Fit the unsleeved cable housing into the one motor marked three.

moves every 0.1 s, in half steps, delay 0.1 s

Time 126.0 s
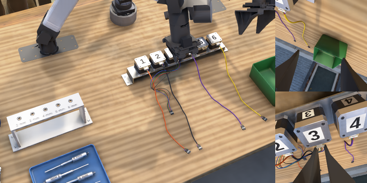C555 R542725440523593470594487532013 L600717460503576435589528537075

R344510706584470571500
hold
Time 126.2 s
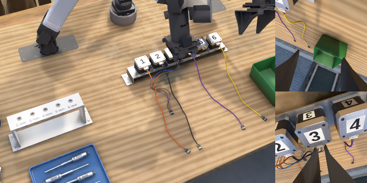C555 R542725438523592468594487530013 L600717460503576435589528537075

hold
R365510679572474561500
R383512658563476553500
R402510632552480544500
R420510608541482535500
R438506583532486527500
R455502559523490519500
R474498533514494509500
R494492508504498501500
R510482482494502492500
R522476461486506486500
R522474458485508487500
R522474464486506486500
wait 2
R510484482494502492500
R498492496500498497515
R496494499501498498500
hold
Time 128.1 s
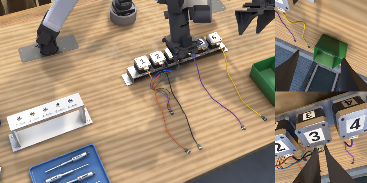C555 R542725438523592468594487531017 L600717460503576435589528537075

hold
R494488498498498499500
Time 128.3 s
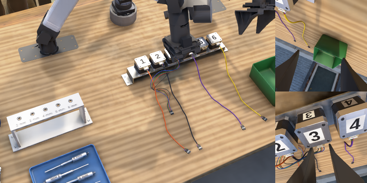C555 R542725438523592469594487531028 L600717460503576435589528537075

R488460498494494500500
R480424499489490501500
R471390504484486500500
R465362507483484496500
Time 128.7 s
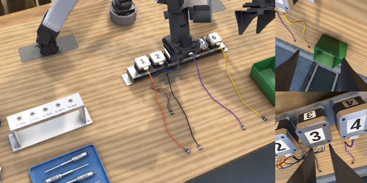C555 R542725439522592469594488532028 L600717460503576435589528537075

R460356519481484495500
R455374525484484497500
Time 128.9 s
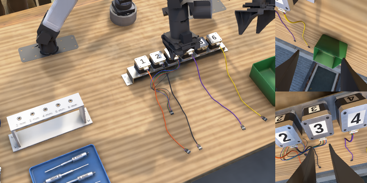C555 R540716439524591466593488535028 L600717460503576435589528537075

R458412522
hold
